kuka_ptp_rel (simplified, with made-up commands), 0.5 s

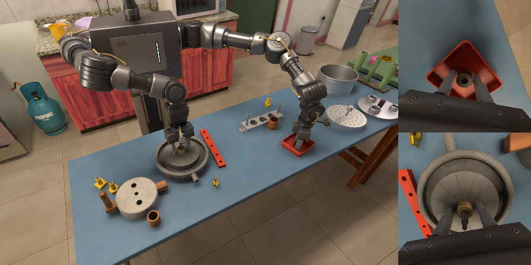R joints 100 -16 -114 82 -65 13 -3, 461 89 75, 0 0 -100, 20 -98 0, 53. L joints 92 54 -127 56 -61 20 -27, 526 622 16, 0 0 -100, 84 -55 0, 43. Torso joints 763. Base. Camera 1101 13 762, -71 17 -68, 26 97 -2

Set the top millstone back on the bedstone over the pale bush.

R: PTP_REL {A1 4.33, A2 1.29, A3 3.40, A4 2.52, A5 -2.35, A6 2.83, A7 1.06}
L: PTP_REL {A1 4.46, A2 2.24, A3 4.52, A4 4.37, A5 -7.60, A6 -3.94, A7 0.30}
L: GRIP(46.1)
